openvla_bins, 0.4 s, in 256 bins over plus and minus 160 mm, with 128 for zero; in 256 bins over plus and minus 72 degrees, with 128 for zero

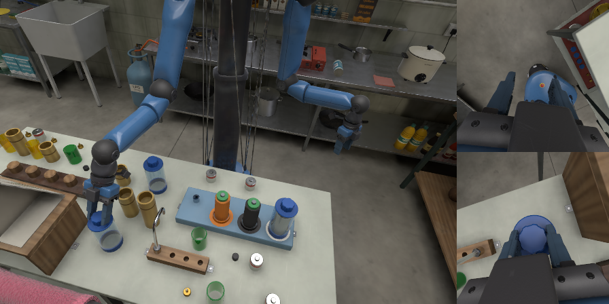R -413 208 827, -23 93 27, -93 -29 21, 43. L 505 -15 1155, -1 76 65, -85 34 -41, 56. Base. Camera 925, 6 -71 -70

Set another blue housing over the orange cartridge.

139 104 107 128 125 125 89 128 128 128 128 128 128 151 128 128 128
